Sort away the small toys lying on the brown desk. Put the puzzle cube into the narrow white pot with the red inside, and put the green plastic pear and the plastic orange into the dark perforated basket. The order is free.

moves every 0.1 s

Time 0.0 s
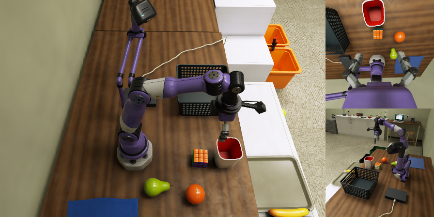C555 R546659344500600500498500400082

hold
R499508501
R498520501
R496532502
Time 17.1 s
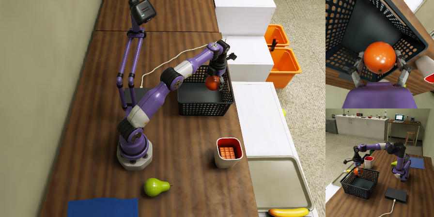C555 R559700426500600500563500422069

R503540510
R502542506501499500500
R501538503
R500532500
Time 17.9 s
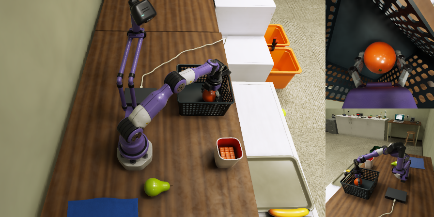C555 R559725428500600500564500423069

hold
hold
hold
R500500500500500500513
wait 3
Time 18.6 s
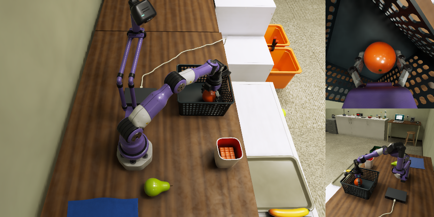C555 R559725428500600500564500423071

hold
hold
hold
hold
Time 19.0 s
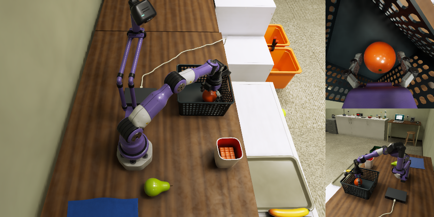C555 R559725428500600500564500423082

R500484500
R500467500
R500452497499498500500
R499445491499497500500
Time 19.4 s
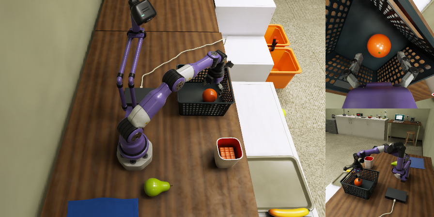C555 R559709427500600500565500424082

R497449477499497501500
R494459462499497502500
R491477449499497502500
R489493441499498502500
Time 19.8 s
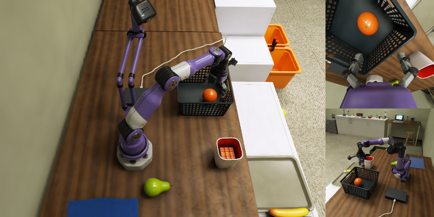C555 R556695409499600500569501427082

R486501438499499502500
R484504438499499502500
R482506439498500502500
R480505440498502502500
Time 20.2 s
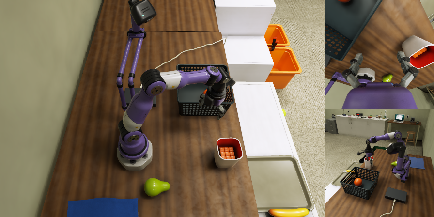C555 R549697382497600500569502428082

R477504441499504502500
R474504442499505503500
R472505443499506503500
R469505444499508502500
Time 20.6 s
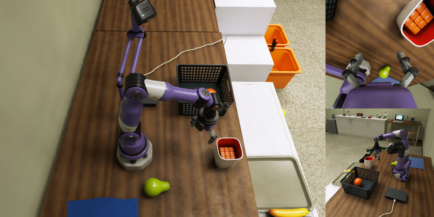C555 R537698357494600501563505422082

R466504446499510502500
R463504449500512503500
R460504452500514503500
R457505454500517502500
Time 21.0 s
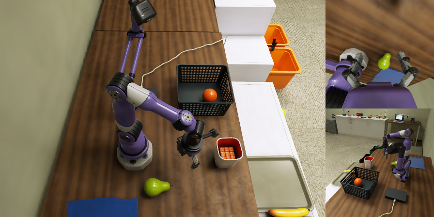C555 R521700336493600505546507412082

R453508458500521502500
R452511463500523502500
R456513471500524501500
R462515479499522501500
